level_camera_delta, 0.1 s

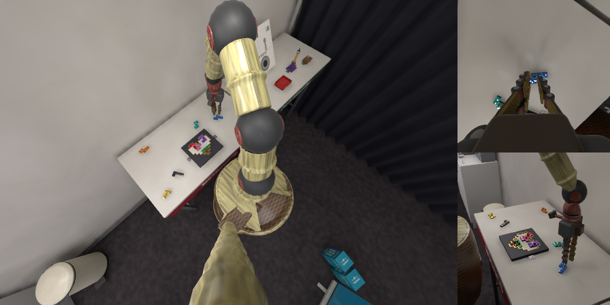R -75 831 616, -1 100 -1, 96 1 -26, 17. Camera 892, 0 93 37, 100 0 0

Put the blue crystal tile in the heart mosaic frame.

R503507511501498499500
